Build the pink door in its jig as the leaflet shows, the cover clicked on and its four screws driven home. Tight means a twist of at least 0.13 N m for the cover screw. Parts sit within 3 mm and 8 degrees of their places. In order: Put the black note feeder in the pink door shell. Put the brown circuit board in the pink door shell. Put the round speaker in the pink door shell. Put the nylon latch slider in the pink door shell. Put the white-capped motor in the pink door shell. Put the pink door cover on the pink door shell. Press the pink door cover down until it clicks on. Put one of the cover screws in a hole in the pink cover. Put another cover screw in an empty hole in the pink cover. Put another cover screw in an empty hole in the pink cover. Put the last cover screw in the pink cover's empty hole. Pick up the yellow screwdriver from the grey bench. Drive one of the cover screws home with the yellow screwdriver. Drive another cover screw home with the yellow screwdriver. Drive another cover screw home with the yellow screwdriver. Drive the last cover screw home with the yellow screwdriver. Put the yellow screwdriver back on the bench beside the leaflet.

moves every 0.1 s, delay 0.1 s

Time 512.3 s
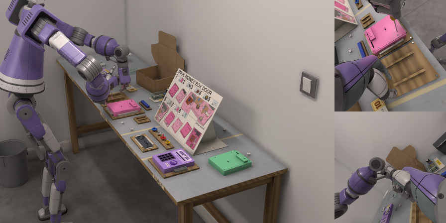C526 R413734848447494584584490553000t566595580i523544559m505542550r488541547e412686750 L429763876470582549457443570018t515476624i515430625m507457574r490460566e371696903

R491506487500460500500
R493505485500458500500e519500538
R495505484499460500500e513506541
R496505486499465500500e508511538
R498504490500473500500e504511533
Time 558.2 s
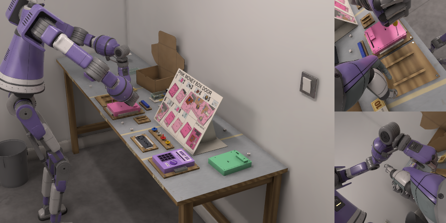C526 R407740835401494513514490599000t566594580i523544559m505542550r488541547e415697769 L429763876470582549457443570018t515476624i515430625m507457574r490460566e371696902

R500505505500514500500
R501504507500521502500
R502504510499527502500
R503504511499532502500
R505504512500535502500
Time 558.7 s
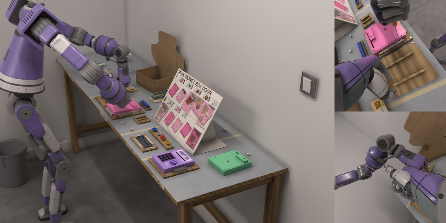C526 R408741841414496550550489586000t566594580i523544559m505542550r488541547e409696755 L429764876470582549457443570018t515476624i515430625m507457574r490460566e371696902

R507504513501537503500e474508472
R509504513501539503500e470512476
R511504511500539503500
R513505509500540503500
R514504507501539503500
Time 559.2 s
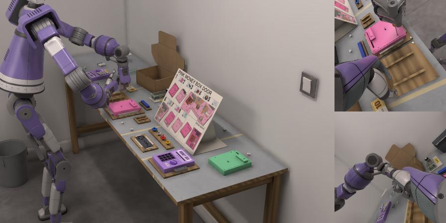C526 R414741849458495590590488542000t566594580i523544559m505542550r488541547e397700744 L429763876470582549457443570018t515476624i515430625m507457574r490460566e372696903

R515505505501539502500
R515505503501539502500
R516505501502540502500e444539525
R516505499502541502500e447537537
R516505497502542502500
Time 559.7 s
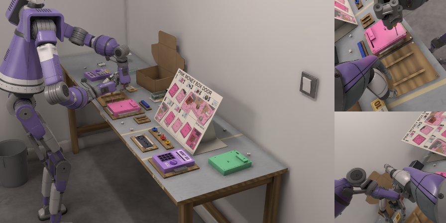C526 R425740851525495597596488474000t566594580i523544559m505542550r488541547e371717747 L429763876470582549457443570018t515476624i515430625m507457574r490460566e372696903

R516505494502543501500
R515505492502542501500
R514505490502541501500
R512504489503539500500e488511565
R509504490503533500500e504506552
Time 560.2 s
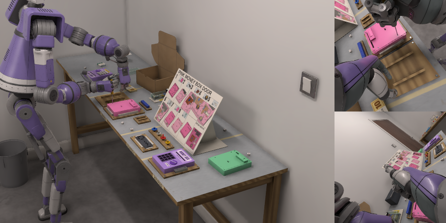C526 R437741845587495549548489413000t566594580i523544559m505542550r488541547e349732782 L429763876470582549457443570018t515476624i515430625m507457574r490460566e371696902

R506504492502525500500e515502535
R503504495502515499500e512501520
R501504498e506500509
hold
hold
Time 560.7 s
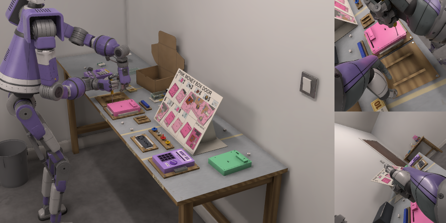C526 R439741842596496528527489404000t566594580i523544559m505542550r488541547e353732790 L429763876470582549457443570018t515476624i515430625m507457574r490460566e371696903

R499498498
R498493497502498499500
R496491502502486498500
R493493509501471498500
R488497512501456499500e518487428
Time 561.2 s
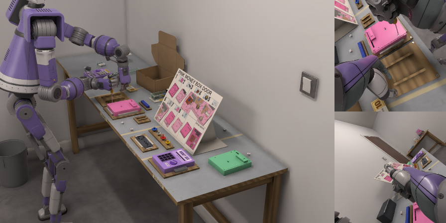C526 R437738843591495541540490409000t566594580i523544559m505542550r488541547e352732785 L430763876470582549457443570018t515476624i515430625m507457574r490460566e372696903

R483499514501446500500e535474415
R478500512500440500500e551460417
R476499508500440499500e562450433
R476501501500443500500e567446453
R479502497499448500500e565449475
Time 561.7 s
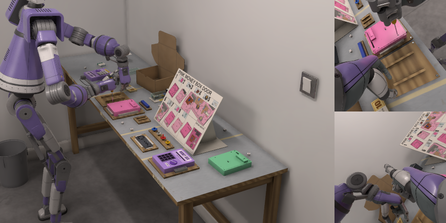C526 R422737851507492599599490492000t566594580i523544559m505542550r488541547e379712744 L430763876470582549457443570018t515476624i515430625m507457574r490460566e371696902

R482502493499449500500
R484501489499449500500
R485500485499448500500
R486501482499445499500
R488501480498444499500
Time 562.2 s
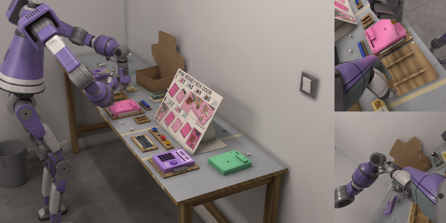C526 R411737846433493574574489566000t566594580i523544559m505542550r488541547e402696745 L429763876470582549457443570018t515476624i515430625m507457574r490460566e372696903

R493501482498452500500
R497501486498463500500
R499502490499476500500
R500503494500485499500
R500502497500492500500
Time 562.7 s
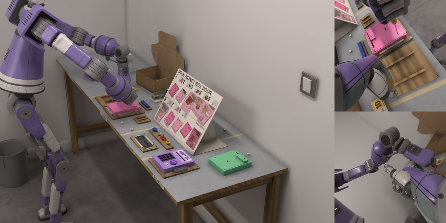C526 R407739835401494515516491598000t566594580i523544559m505542550r488541547e416696767 L429763876470582549457443570018t515476624i515430625m507457574r490460566e371696903

hold
R500500500
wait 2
R500502500
R499504500501500500500
R498507500
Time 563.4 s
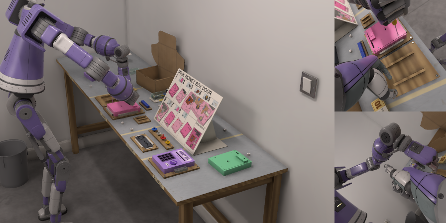C526 R407739835401494512513491599000t566594580i523544559m505542550r488541547e416696769 L429763876470582549457443570018t515476624i515430625m507457574r490460566e371696903

R497507500500502500500
R498505502499508499500
R500505505499516500500
R501504508500523502500
R502504510500528502500
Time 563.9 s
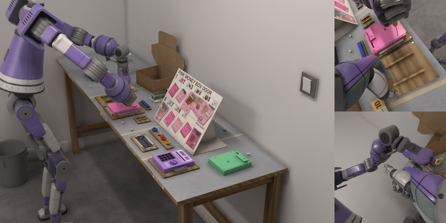C526 R407741838404496527528489596000t566594580i523544559m505542550r488541547e413696762 L429763876470582549457443570018t515476624i515430625m507457574r490460566e371696902

R504504512500532502500e481501467
R505504513500535503500e478504469
R508504513500538503500e472508471
R510504512500539503500e467514476
R512504510501540503500
